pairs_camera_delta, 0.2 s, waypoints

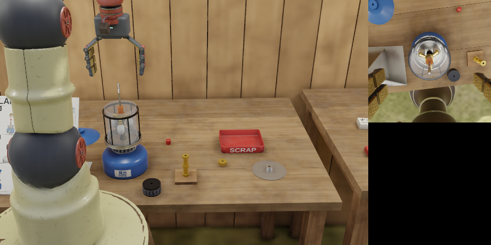R -199 -144 1295, 2 87 49, 100 2 -7, 132. Base. Camera 825, -1 -88 -48

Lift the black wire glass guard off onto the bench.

position x=+1 y=+30 z=+16 rotation rx=-0.1 ry=+0.0 rz=+0.0 | base forward=+0 left=+0 turn_left=+0.0
